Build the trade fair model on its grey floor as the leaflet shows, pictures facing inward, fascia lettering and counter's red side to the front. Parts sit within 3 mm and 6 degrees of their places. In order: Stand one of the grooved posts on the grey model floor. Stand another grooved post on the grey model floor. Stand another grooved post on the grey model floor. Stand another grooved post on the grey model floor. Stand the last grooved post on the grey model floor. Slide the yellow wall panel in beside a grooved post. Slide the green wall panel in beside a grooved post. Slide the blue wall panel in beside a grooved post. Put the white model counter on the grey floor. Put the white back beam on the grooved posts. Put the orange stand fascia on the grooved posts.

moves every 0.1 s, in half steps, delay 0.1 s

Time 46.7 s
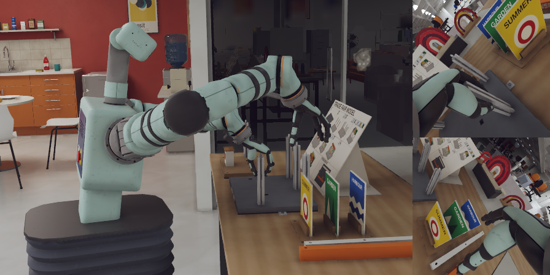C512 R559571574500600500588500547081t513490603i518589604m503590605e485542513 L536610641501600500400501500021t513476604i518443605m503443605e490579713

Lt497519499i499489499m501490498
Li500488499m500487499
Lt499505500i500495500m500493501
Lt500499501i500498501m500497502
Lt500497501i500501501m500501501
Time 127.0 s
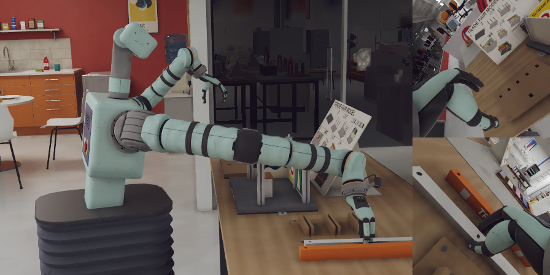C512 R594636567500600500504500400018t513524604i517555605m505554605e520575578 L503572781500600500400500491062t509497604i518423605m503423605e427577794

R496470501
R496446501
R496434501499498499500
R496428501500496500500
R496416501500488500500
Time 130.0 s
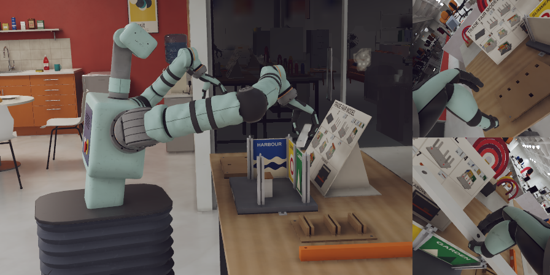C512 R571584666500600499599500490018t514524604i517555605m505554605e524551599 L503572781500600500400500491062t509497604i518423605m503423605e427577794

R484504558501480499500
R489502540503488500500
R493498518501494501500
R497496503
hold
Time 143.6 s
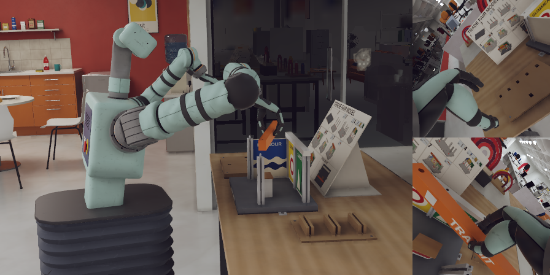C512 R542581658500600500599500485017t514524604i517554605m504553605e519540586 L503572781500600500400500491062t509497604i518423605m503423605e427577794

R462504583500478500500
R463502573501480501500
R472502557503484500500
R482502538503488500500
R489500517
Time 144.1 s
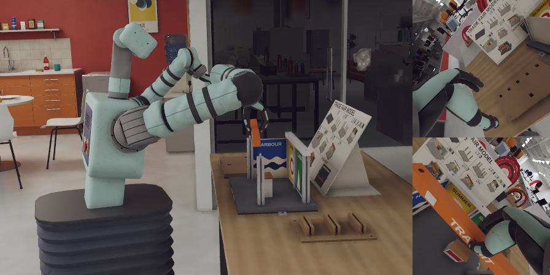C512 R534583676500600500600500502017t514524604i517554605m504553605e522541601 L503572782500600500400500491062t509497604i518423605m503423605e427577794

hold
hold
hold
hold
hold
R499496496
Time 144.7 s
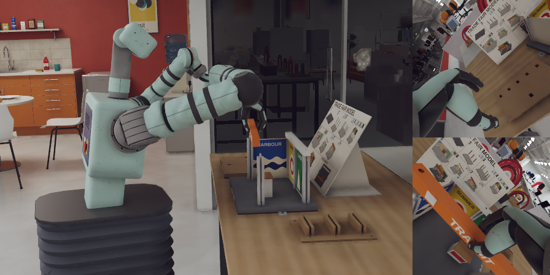C512 R534583677500600500600500503017t514524604i517554605m504553605e522541602 L503572782500600500400500491062t509497604i518423605m503423605e427577794

R500498494
hold
hold
hold
R501506496499494501500e507524496
R504518493496488504500
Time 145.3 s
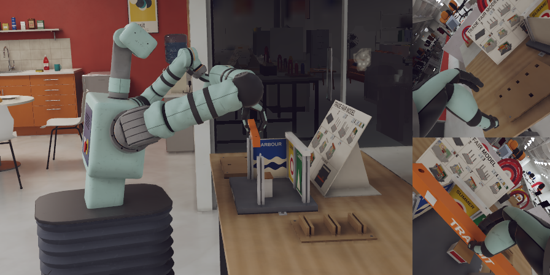C512 R534584677499600500600501505017t514524604i517554605m504553605e523543601 L503572782500600500400500491062t509497604i518423605m503423605e427577794

R503520494499490504500
R500514497
R497510497
R497508497
R499508499
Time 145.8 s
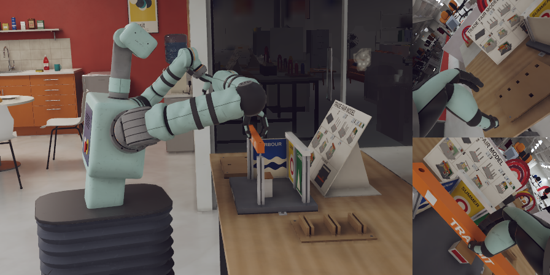C512 R535588676498600499600502509017t514524604i517554605m504553605e524547600 L503572781500600500400500491062t509497604i518423605m503423605e427577794

R499510499
R499510496
R499510496
hold
hold
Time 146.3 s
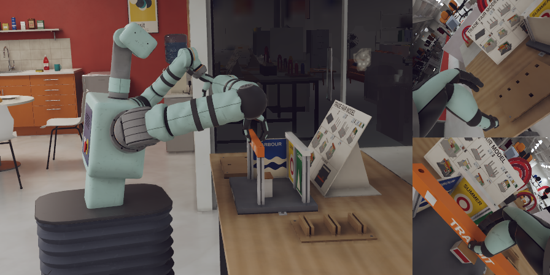C512 R535592676498600499600503509017t514524604i517554605m504553605e524549600 L503572781500600500400500491062t509497604i518423605m503423605e427577794

hold
Rt498493500i500507500m500507500
Rt496482499i499512500m500512500
Rt496480499i498511499m501511499
Rt497486499i500514499m500513499
Rt499495500i501508500m500509500
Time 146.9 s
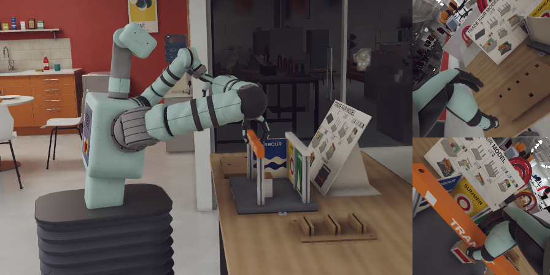C512 R535592676498600499600503509047t510506604i516566604m504566604e524549600 L503572781500600500400500491062t509497604i518423605m503423605e427577794

Rt500502501i502504501m499505501
Rt500504501m499501501
hold
hold
Ri500499500
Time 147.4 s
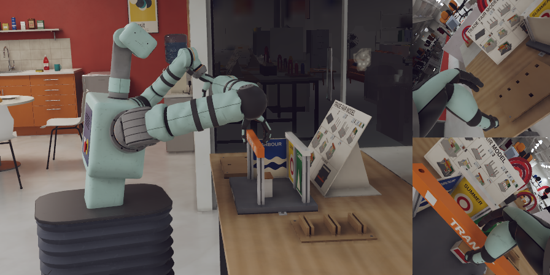C512 R535592676498600499600503509049t510509604i518570605m503570605e524549600 L503572781500600500400500491062t509497604i518423605m503423605e427577794

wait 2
R499470496t503494500i500506500m500506500
R500442492t503489500i500511500m500510500
R506432472500496500500t502490500
R513434445500492500500e487486445
R521456419500488500500e485514419
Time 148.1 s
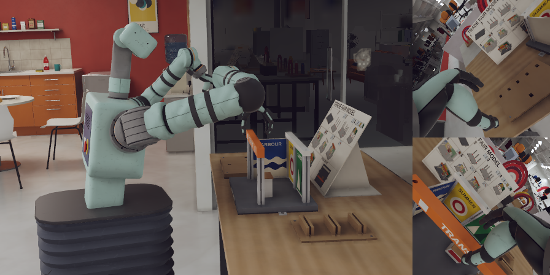C512 R536578670498600499599502512069t513499605i518580605m503580605e522543593 L503572782500600500400500491062t509497604i518423605m503423605e427577794

R528480407500486500500
R528488404500484500500
R528490404500484500500
R527490405500486500500
R527490405497486500500
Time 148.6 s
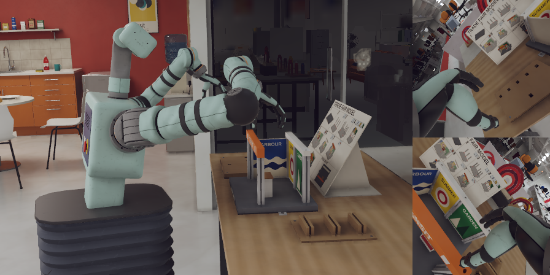C512 R545575644498600499596502527070t512498605i518581605m503580605e512550566 L503572781500600500400500491062t509497604i518423605m503423605e427577794

R527490405497486500500e451520428
R528490404500484500500
R528490404500484500500
R527490405500486500500
R524490414499488499500
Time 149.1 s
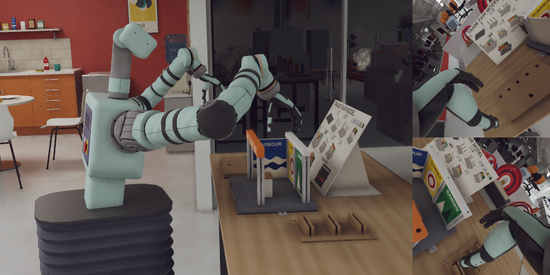C512 R552573620498600499592502539070t512498605i518581605m503580605e496552548 L503572781500600500400500491062t509497604i518423605m503423605e427577794

R520490424499488499500
R516492442499490501500
R511494460499494501500
R506496480
R499498493
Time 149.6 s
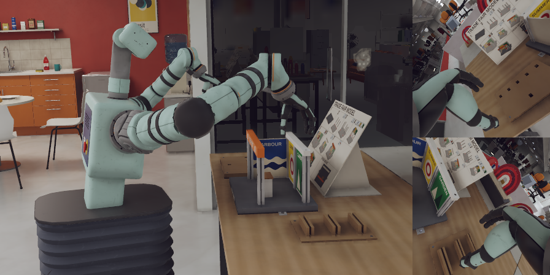C512 R557572604498600499588503547070t512498605i518581605m503580605e488549544 L503572781500600500400500491062t509497604i518423605m503423605e428577794

R496498499499500499500
hold
hold
hold
hold
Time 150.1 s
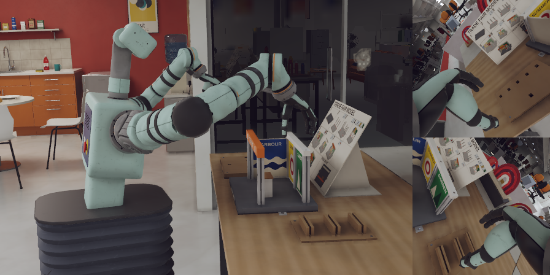C512 R557572604498600498588502547070t512498605i518581605m503580605e487549543 L503572781500600500400500491062t509497604i518423605m503423605e427577794

hold
hold
hold
hold
hold
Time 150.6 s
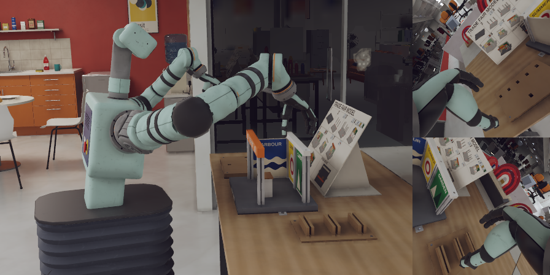C512 R557572604498600498588502547070t512498605i518581605m503580605e487549543 L503572781500600500400500491062t509497604i518423605m503423605e427577794

hold
hold
hold
hold
hold
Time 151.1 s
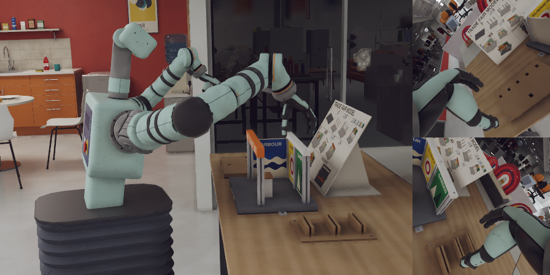C512 R557572604498600498588502547070t512498605i518581605m503580605e487549543 L503572781500600500400500491062t509497604i518423605m503423605e427577794

done
